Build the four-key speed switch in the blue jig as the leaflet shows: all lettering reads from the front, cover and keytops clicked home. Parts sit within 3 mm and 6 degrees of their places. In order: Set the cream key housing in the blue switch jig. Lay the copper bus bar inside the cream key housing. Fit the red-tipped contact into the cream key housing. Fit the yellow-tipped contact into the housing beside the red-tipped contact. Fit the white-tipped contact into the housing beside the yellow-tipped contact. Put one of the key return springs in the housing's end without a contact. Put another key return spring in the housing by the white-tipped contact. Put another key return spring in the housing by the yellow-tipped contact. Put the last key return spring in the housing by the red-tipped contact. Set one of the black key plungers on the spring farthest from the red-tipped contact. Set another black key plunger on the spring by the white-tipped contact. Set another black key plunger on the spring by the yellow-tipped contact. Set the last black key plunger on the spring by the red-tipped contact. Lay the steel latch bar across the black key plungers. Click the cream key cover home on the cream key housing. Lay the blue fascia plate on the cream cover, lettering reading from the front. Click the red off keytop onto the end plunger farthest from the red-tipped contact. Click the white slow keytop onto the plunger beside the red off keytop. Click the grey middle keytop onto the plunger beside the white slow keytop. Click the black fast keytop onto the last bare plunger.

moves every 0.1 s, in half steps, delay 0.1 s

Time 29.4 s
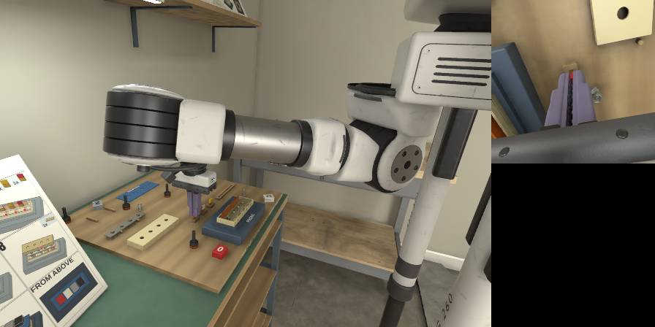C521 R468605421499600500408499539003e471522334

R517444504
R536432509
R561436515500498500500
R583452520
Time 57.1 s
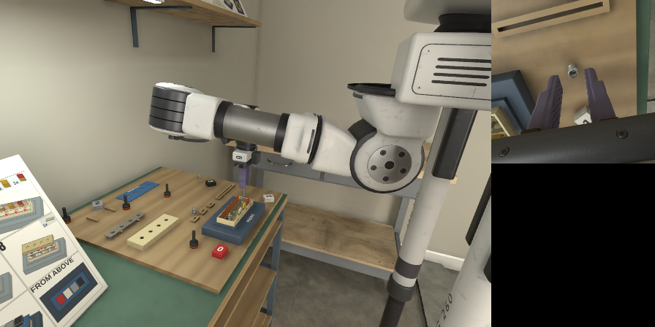C521 R503601463499600500538500593026e469526382

R500522500
R500526500
R500522500
R500514500
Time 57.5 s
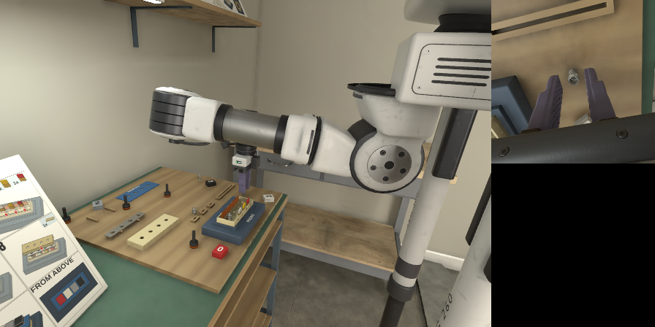C521 R503606463500600500538500593026e469529382

hold
hold
R500500500500500500483
hold
hold
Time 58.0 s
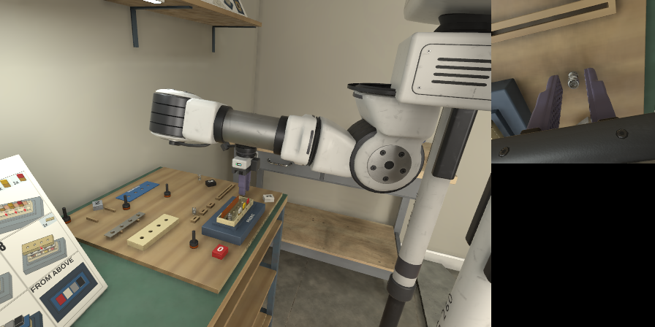C521 R503607463500600500538500593026e469529382

hold
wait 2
R500484500
R499464496
R495440478
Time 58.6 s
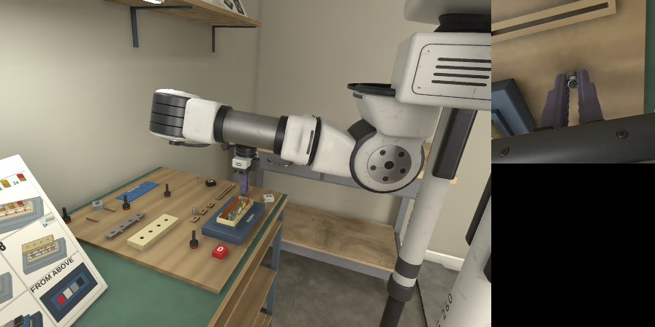C521 R503605463500600500538500593011e469527382

R493430457
R486440429
R484458407
R481474394
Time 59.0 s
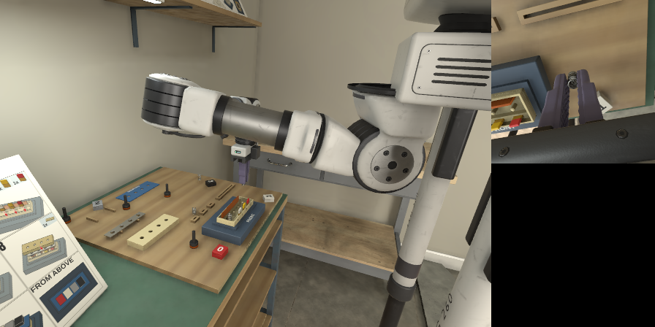C521 R501594455499600501538500593011e468521373

R482482390
R481488389
R482492393
R485506409
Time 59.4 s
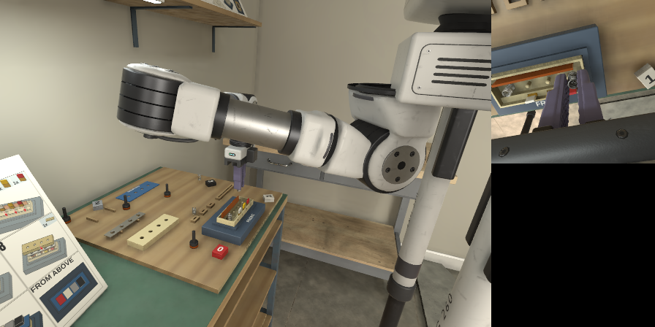C521 R497589430499600501538500593011e470517343

R490522431
R494528461
R497526484
R497518497
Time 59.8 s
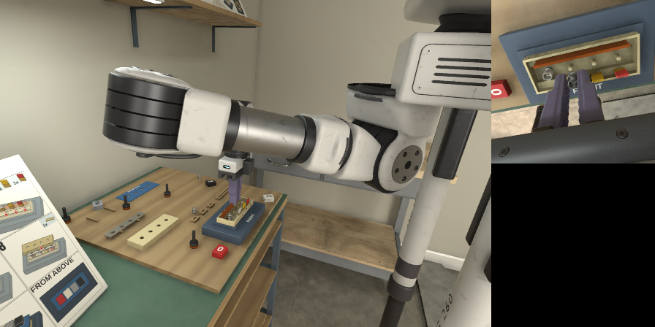C521 R496593418499600500538500593011e472519333

R500512500
hold
hold
hold
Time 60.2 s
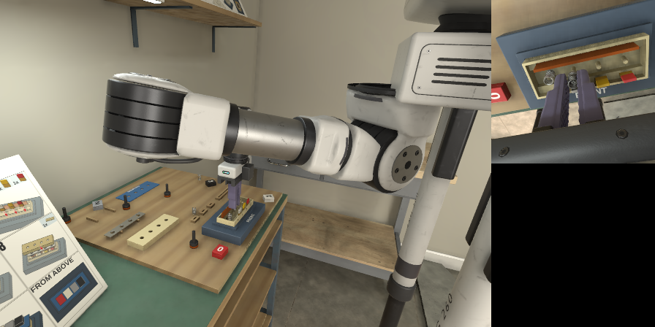C521 R496595418499600500538500593011e472519333

R500502500
R500506500
R500510500
R498514501
R500518500
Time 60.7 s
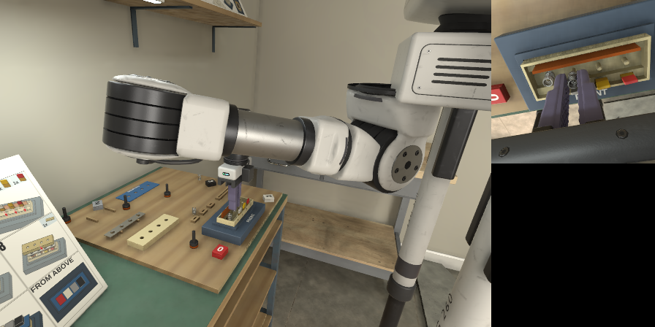C521 R495597418499600500538500593011e471520333

R500520500
R500514500
R500506500
hold
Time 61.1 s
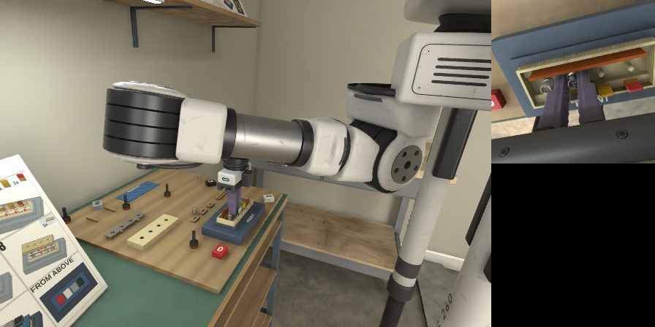C521 R495600418499600500538500593011e471522334

hold
hold
R500500500500500500506
hold
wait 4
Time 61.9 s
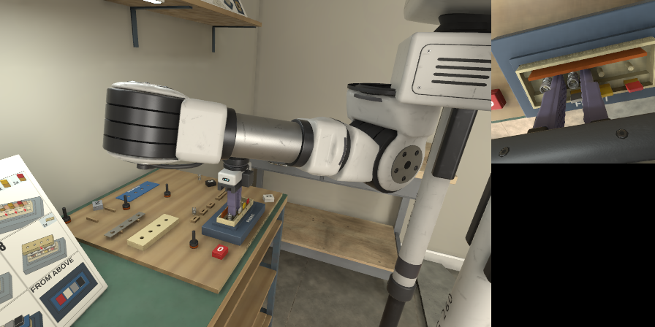C521 R495600418499600500538500593017e471522334

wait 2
R500482500e502498496
R497464505
R486454530
R471458560500498500509
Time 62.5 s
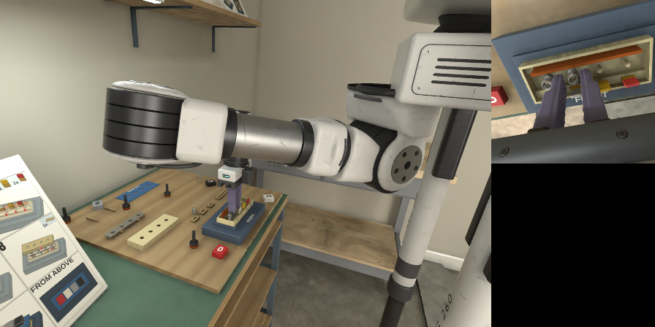C521 R495595418499600500538500593017e471520335

R460476587
R452496602
R449506609
R449510609
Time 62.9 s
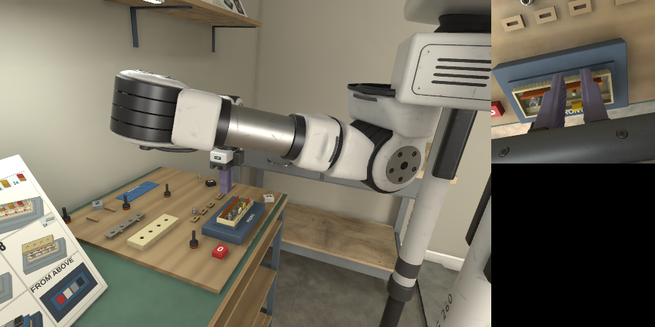C521 R487591436500600500537500593025e468520352

R451510610
R451510610
R448510610
R448512610
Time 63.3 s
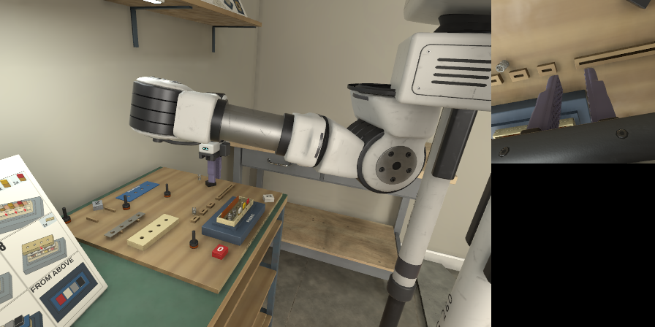C521 R476593458500600500537500593026e467524372

R448512610
R451512607
R455518596
R462524580
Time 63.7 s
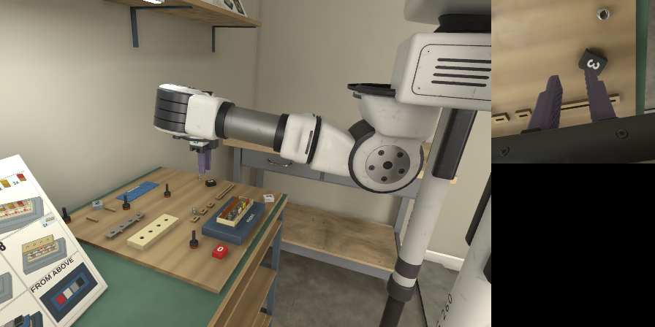C521 R466595479501600500537500593026e472529393

R474528550
R488528523
R495522507
R498514501
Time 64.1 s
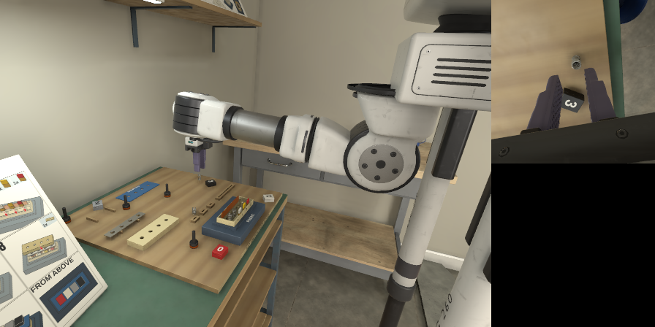C521 R462600488500600500537500593026e475532400

hold
hold
hold
R498506504
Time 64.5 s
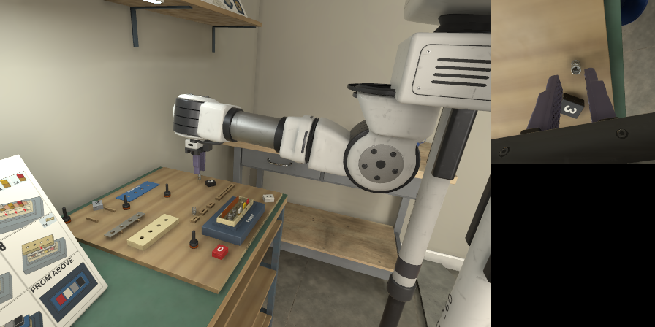C521 R462601488500600500537500593026e475533400

R496514508
R498522507
R500526503
R500522500
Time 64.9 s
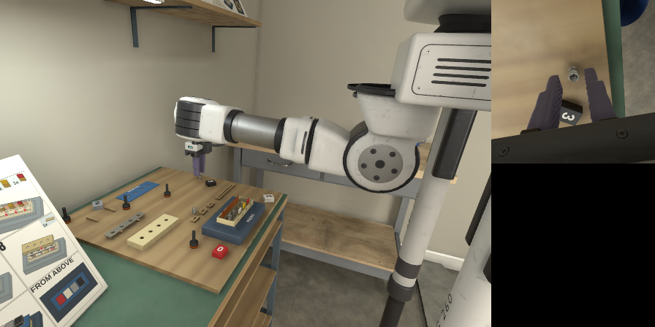C521 R461605489500600500537500593026e476535402

R500514500
hold
hold
R500500500500500500483
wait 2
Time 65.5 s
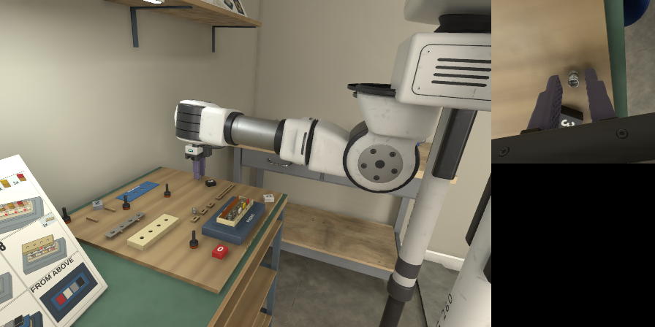C521 R461607489500600500537500593026e476536402

hold
hold
hold
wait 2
R500482500
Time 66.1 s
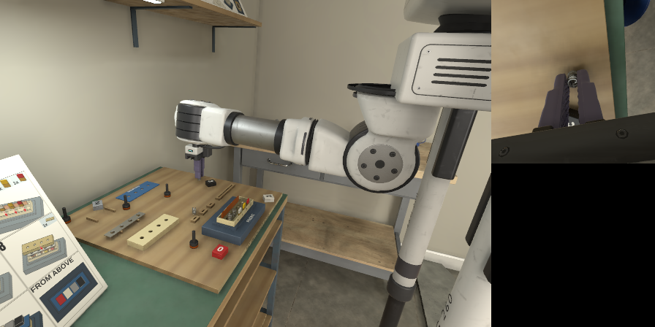C521 R461607489500600500537500593011e476536402

R502462496
R514444473
R529440447
R543452420
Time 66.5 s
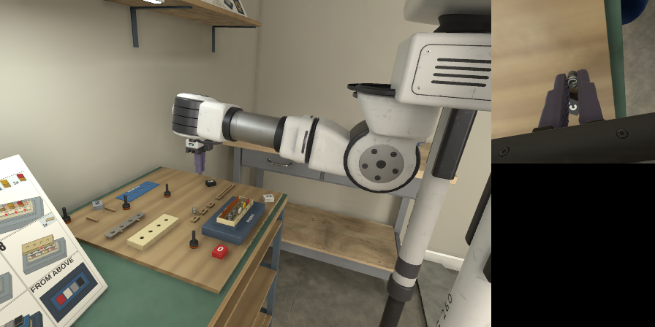C521 R464597484500600500537500593011e473530396

R552470406
R557486396
R557488396
R557488396
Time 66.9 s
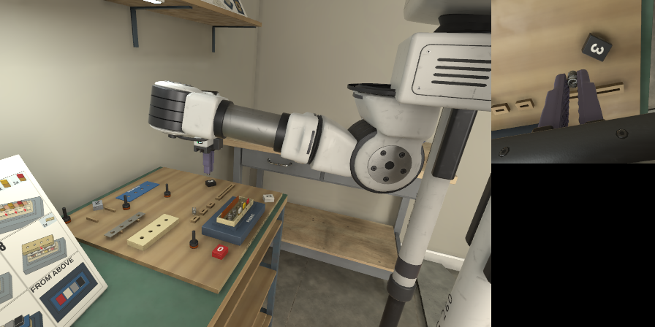C521 R475593465499600501537500593011e468524376

R557486396
R559488395
R559488395
R560488396
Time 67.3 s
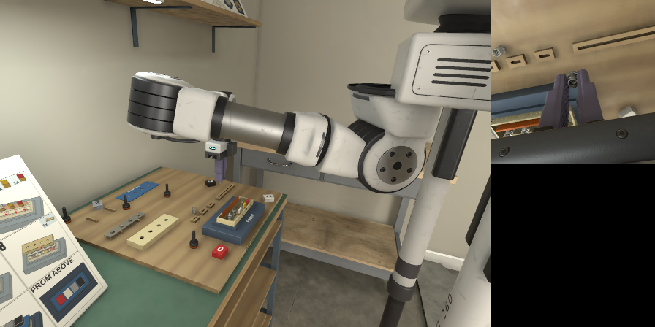C521 R487590445499600501537500593011e467520358

R557490399
R550504410
R541520427
R526530456
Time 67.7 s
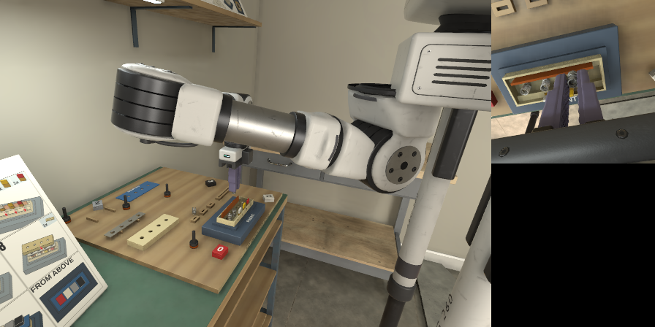C521 R497591427499600501537500593011e469518343

R512528483
R502520496
R500512500
hold
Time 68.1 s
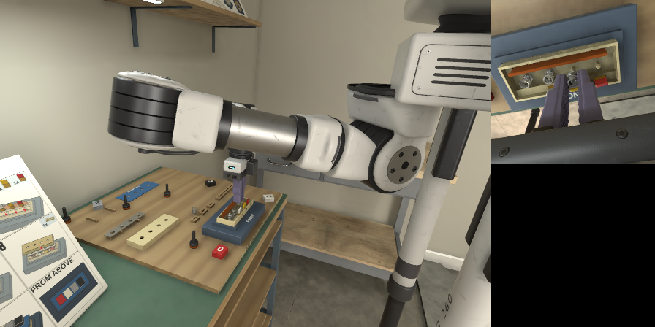C521 R498595425499600500537500593011e469519342

hold
R500500500
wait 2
R500504500
R500508500
R500510500
R500512500
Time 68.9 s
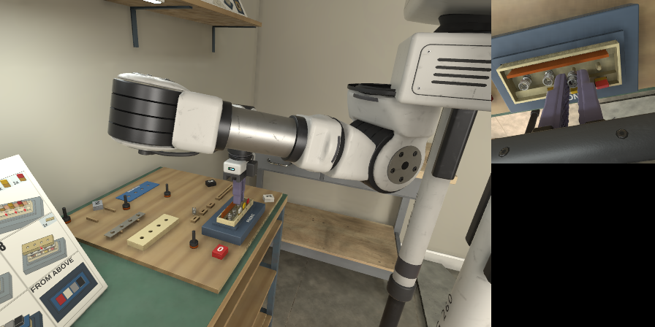C521 R498596425499600500537500593011e469520342

R500518500
R501522502
hold
R500506500
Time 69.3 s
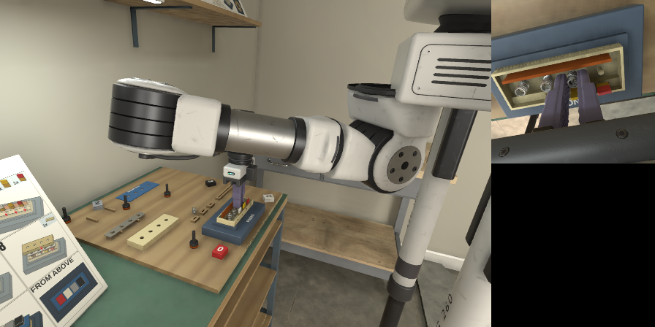C521 R498600425499600500537500593011e469522343

hold
hold
R500502500500502500506
hold
R500502500500500500500
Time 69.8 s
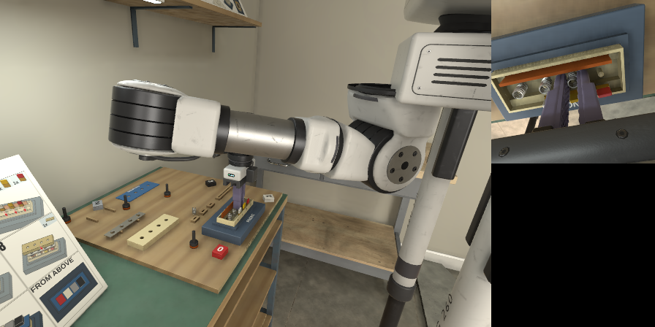C521 R498600425499600500538500593011e469522342

hold
hold
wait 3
R500484500
R496466501
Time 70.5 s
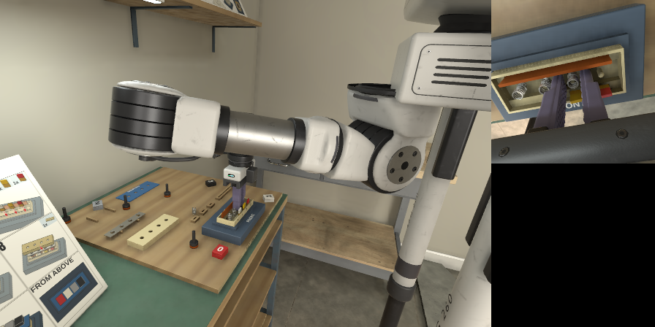C521 R498600425499600500537500593017e469522342

R477454503
R454454507500500500509
R426476511
R407500516
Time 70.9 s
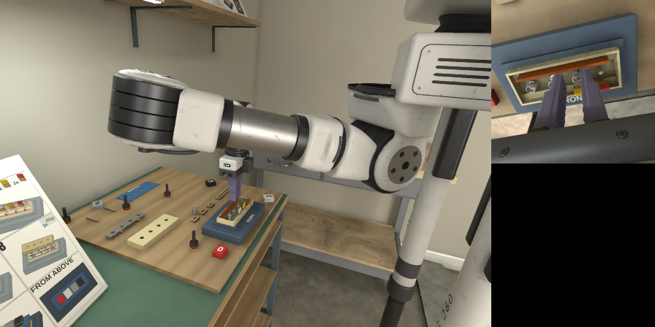C521 R492591426499600500537500593017e470518340

R396520518
R397524517
R416530514
R439534511
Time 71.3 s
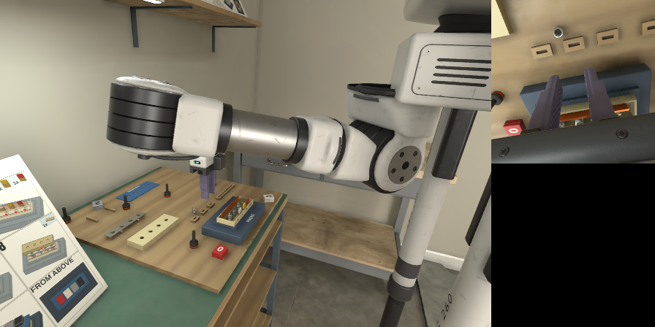C521 R472594429500600500537500593026e469522340

R467532507
R486524501
R497516500
R500508500
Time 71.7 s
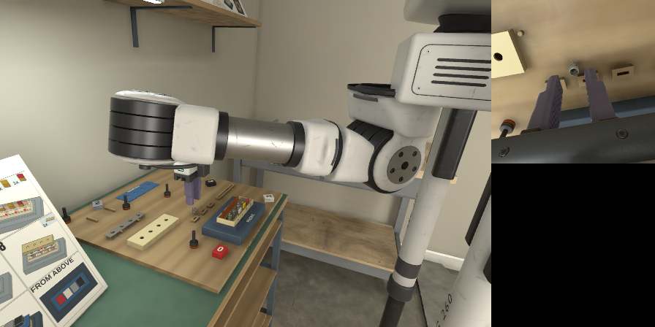C521 R466600429500600500537500593026e468525341

hold
hold
hold
R503506500
R504514499
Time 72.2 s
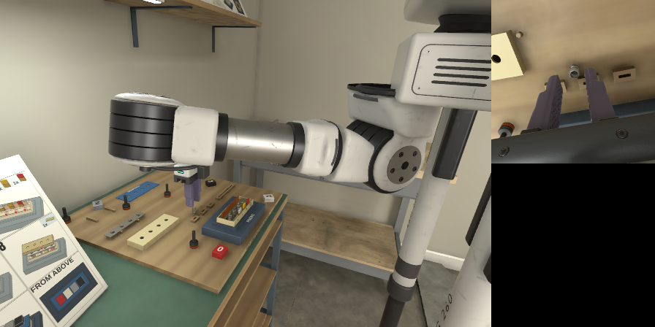C521 R466601430499600500537500593026e468526342

R504524499
R503526500
R501522502
R498514501
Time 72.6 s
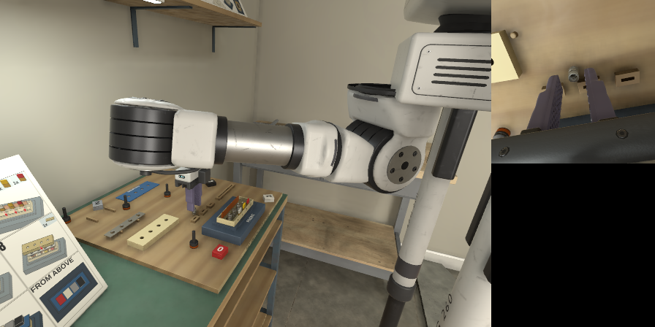C521 R467605430499600500537500593026e468528342

hold
hold
R500500500500500500483
hold
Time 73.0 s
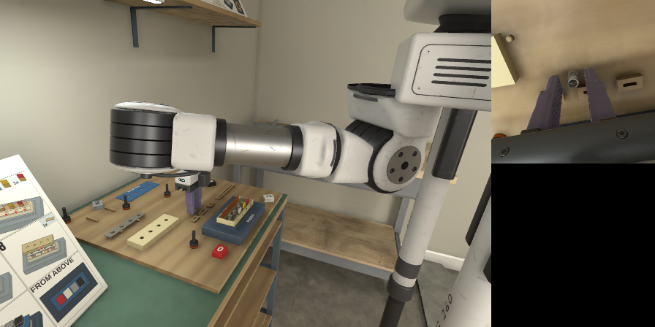C521 R466607430499600500537500593026e468528342

hold
hold
hold
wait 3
R502484499
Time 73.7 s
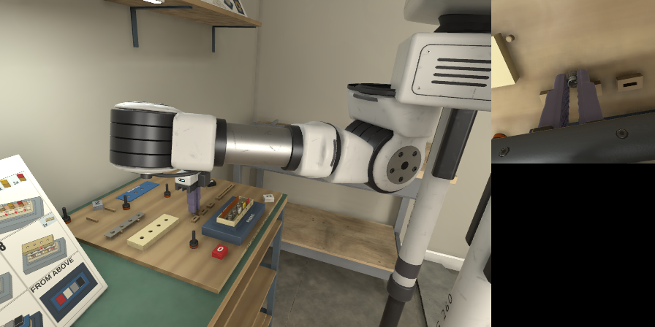C521 R466607430499600500537500593011e468528342

R506464501
R524442501
R549432503
R578440503
